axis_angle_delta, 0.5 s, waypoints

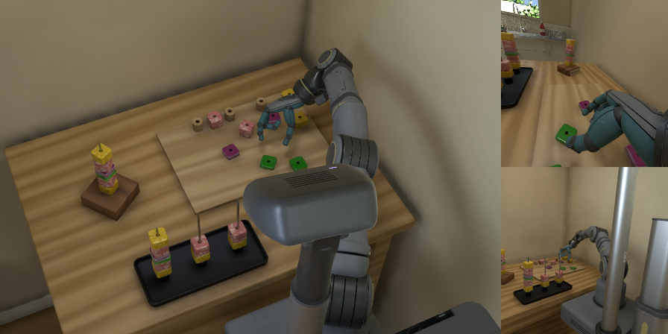R 525 -91 77, -45 36 -82, 62 78 0, 28, tips 13 11 105, 13 67 105, 5 36 62. Base. Camera -440 434 1368, 56 -27 -79, -41 -91 2

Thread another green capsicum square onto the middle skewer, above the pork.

position: -1.5 1.8 -4.7; rotation: -0.35 -0.22 -0.91 1.0; gripper: 2.9; thumb: 0.0 0.0 0.0; index: 0.0 0.0 0.0; middle: 0.0 0.0 0.0
base: 0.0 0.0 0.0
